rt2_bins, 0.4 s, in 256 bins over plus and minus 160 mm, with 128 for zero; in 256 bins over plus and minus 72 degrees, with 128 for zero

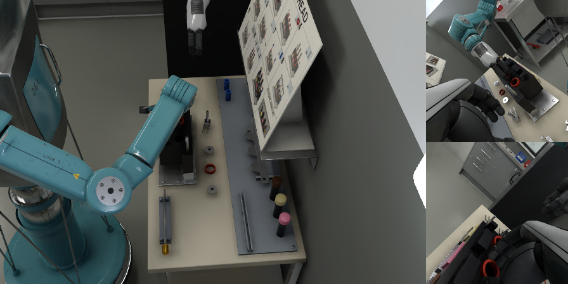R 448 22 135, 1 0 -100, 8 100 0, 25, tips 16 26 124, 24 66 125, 6 66 125. L 509 226 217, 0 0 -100, 0 100 0, 36, tips 15 -21 124, 24 -72 126, 7 -72 125. Base. Camera 447 -846 1075, 7 64 -77, 100 -9 2

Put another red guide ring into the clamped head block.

0 128 128 128 128 128 128 169 128 124 128 128 131 128 128 132 128 128 128 128 128 128 128 160 128 128 128 128 128 128 128 128 128 128 128 128
